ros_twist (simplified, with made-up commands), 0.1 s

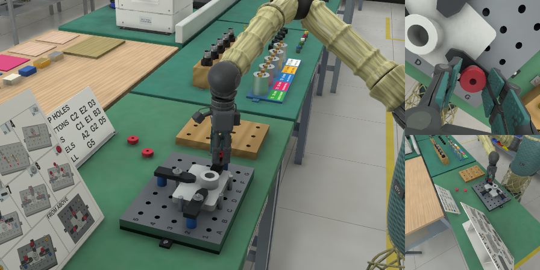R 667 -153 120, 0 -1 -100, 5 -100 1, 44. Base. Camera 780 1008 815, -5 -88 -48, -100 4 3

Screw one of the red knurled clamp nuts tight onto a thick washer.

twist: {linear: {x: 0.000, y: 0.000, z: 0.000}, angular: {x: 0.06, y: 0.08, z: 1.98}}
gripper: {position: 0.044}
cmd_vel: {linear: {x: 0.000, y: 0.000}, angular: {z: 0.00}}
